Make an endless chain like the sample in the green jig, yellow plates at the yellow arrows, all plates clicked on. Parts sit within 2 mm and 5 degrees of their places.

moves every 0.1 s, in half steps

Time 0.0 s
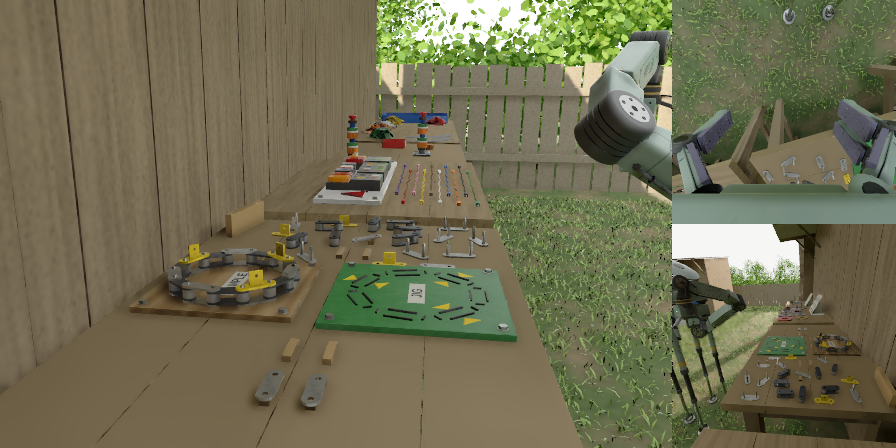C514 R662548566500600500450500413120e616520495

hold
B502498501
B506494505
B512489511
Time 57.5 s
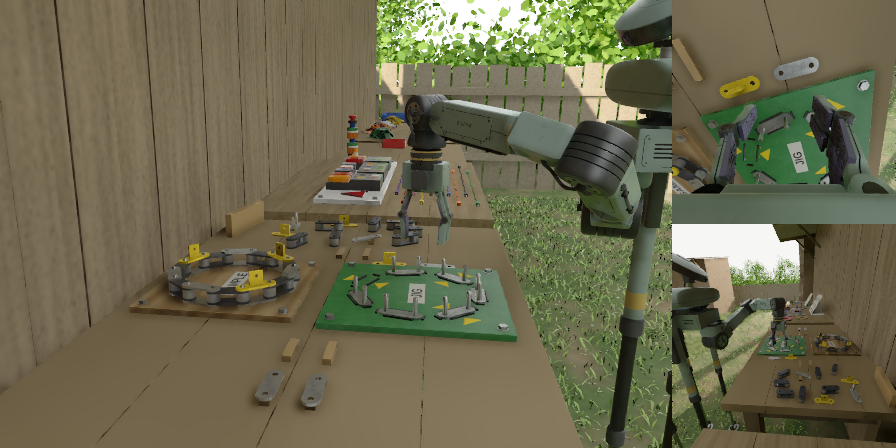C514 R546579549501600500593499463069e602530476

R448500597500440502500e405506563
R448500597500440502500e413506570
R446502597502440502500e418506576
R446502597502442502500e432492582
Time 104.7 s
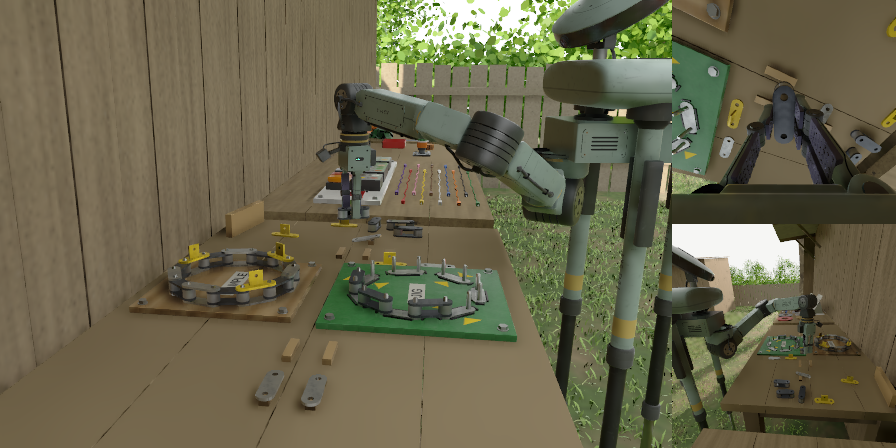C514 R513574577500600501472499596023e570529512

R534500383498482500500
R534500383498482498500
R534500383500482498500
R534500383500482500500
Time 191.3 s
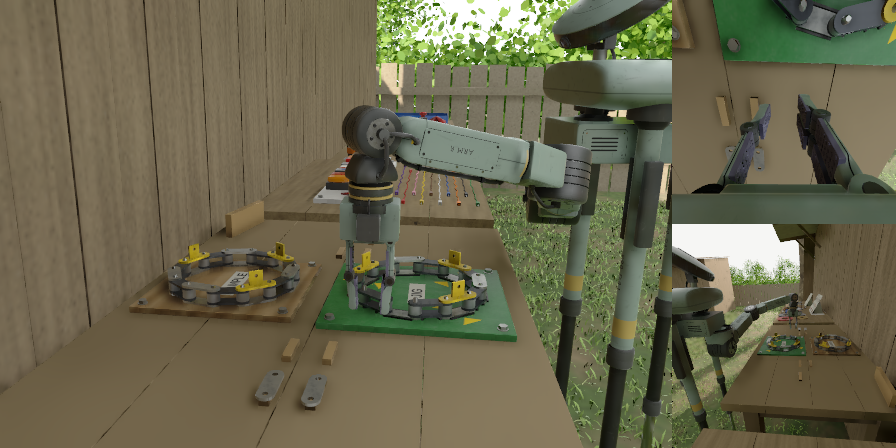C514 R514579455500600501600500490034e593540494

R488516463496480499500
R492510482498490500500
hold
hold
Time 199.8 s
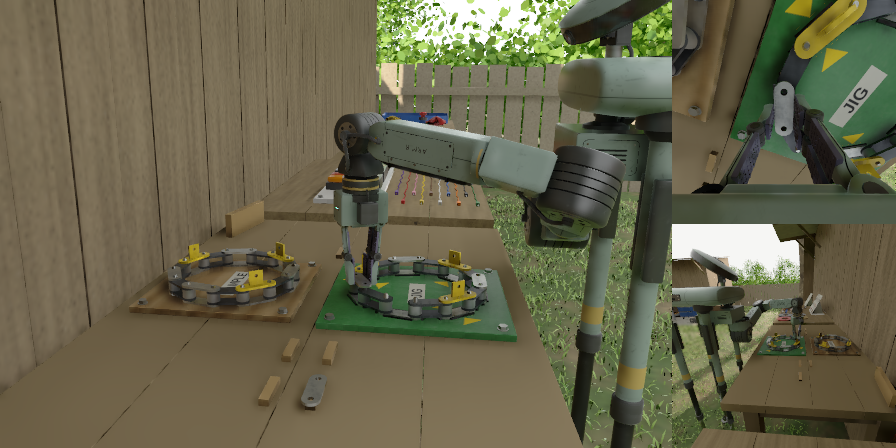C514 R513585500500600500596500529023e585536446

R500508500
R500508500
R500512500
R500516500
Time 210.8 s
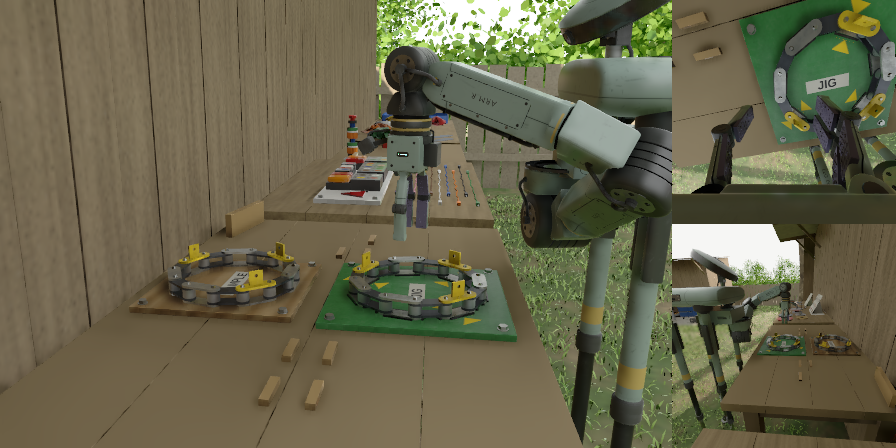C514 R532557484500600500537500593080e606530445

R533488518
R523500513
hold
hold
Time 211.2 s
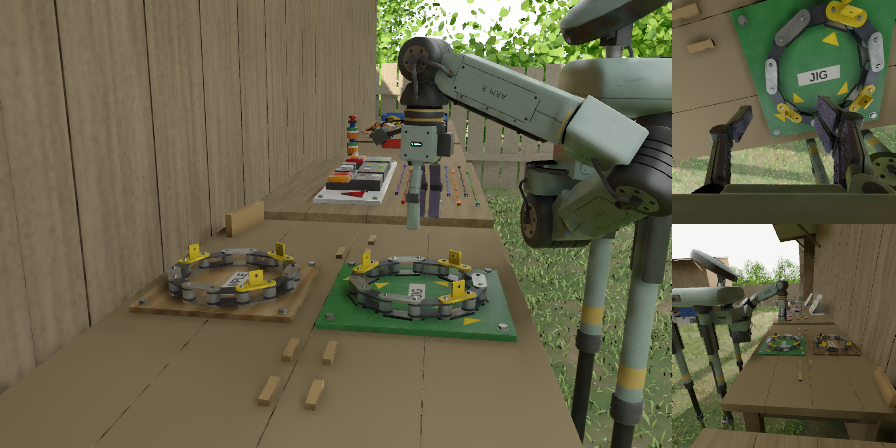C514 R537555487500600500537501593080e609530445

hold
hold
hold
hold
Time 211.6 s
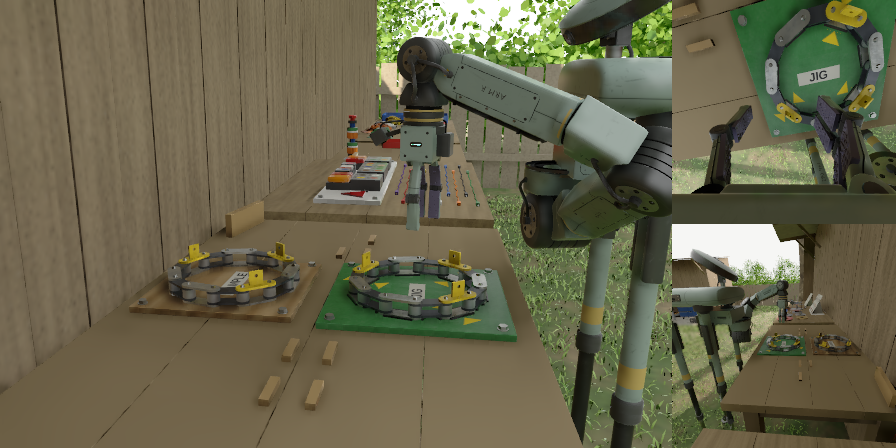C514 R537555487500600500537500593080e608530445

hold
hold
hold
hold
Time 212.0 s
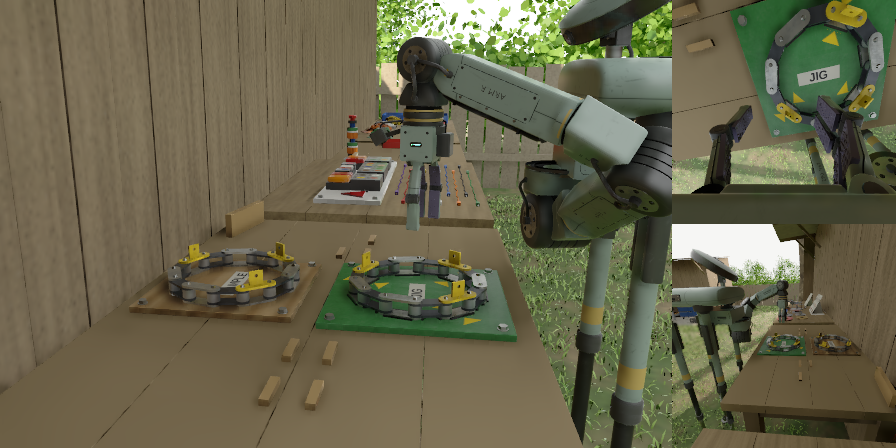C514 R537555487500600500537500593080e608530445

done
